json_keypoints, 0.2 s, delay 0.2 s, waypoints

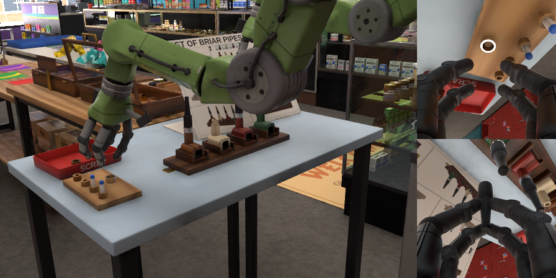R 542 -143 184, 25 24 -94, -70 71 0, 7, tips 18 -12 146, 18 11 146, -18 5 145, -18 -6 146. L 518 300 76, 34 12 -93, -34 94 0, 31, tips 18 24 147, 18 -24 147, -18 -23 146, -18 23 146. Base. Camera -317 713 401, 72 -61 -32, -66 -75 -3
{"right": {"points": [512.5, -171.5, 297.2, 551.6, -152.3, 184.5, 532.5, -132.9, 184.5], "thumb": [18.1, -12.3, 146.0], "index": [18.4, 11.0, 146.1], "middle": [-18.4, 4.6, 145.4], "ring": [-18.4, -5.5, 145.5]}, "left": {"points": [477.4, 285.9, 187.7, 509.3, 324.3, 75.7, 526.9, 276.2, 75.9], "thumb": [18.1, 23.5, 146.7], "index": [18.4, -23.7, 146.6], "middle": [-18.4, -23.5, 146.4], "ring": [-18.4, 23.5, 146.4]}, "base": [0.0, 0.0, 0.000]}

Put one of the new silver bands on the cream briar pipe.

{"right": {"points": [512.8, -171.6, 296.9, 549.7, -150.1, 184.3, 535.6, -135.9, 184.2], "thumb": [18.7, 3.3, 138.4], "index": [19.4, -13.0, 134.1], "middle": [-18.4, -16.7, 133.2], "ring": [-18.4, 16.1, 134.0]}, "left": {"points": [476.0, 286.8, 153.7, 507.6, 325.9, 41.7, 525.6, 277.1, 41.8], "thumb": [18.1, 23.7, 146.7], "index": [18.4, -23.5, 146.6], "middle": [-18.4, -23.6, 146.3], "ring": [-18.4, 23.2, 146.6]}, "base": [0.2, -0.1, 0.000]}
